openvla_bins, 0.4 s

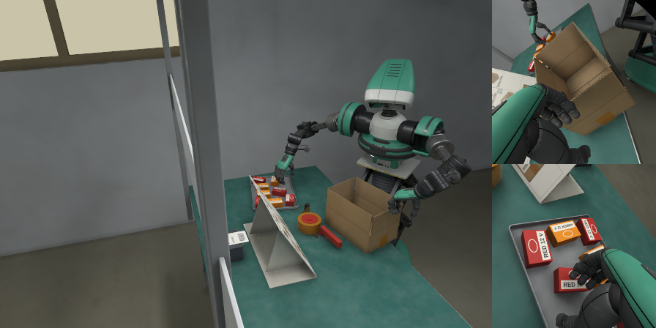R 224 84 1897, 19 86 47, -77 43 -48, 51, tips 15 14 124, 21 80 125, 4 80 125, -12 79 121, -28 80 110. L 608 189 1350, 4 89 45, 51 37 -78, 40, tips 15 -19 124, 21 -74 126, 4 -74 125, -12 -75 121, -27 -77 110. Base. Camera 1021, -5 -89 -45

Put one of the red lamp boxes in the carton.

109 148 123 108 56 101 148 128 128 128 128 128 128 128 128 128 128 128 128 127 130 128 128 128 128 128 128 128 107 128 128 128 128 128 128 128 128 128 128 128 128 128 128 128 128 128 128
